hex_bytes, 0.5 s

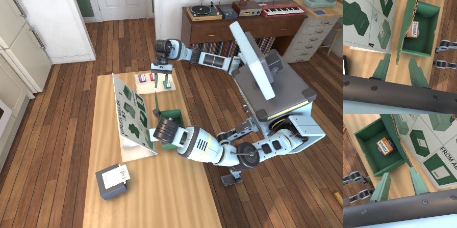R -49 709 749, -7 85 -53, -99 -1 12, 41. L -28 703 425, -8 89 45, 98 0 17, 40. Base. Camera 933, 1 79 61, 100 -1 0

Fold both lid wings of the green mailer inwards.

8AB98F8B09D16E25029F8800800800800800800A3C800800800
